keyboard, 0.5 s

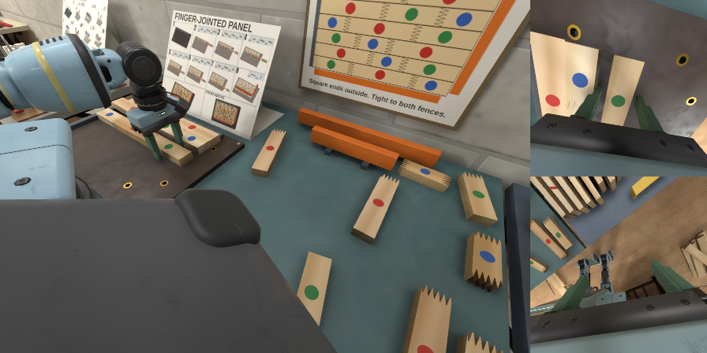R 308 87 -247, 0 100 0, 54 0 -84, 110. L -251 363 485, 0 100 0, -58 0 -81, 58. Base. Head 57 44. Camera 1245, 0 69 72, 100 0 0

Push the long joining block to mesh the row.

L> a32 r33 w4
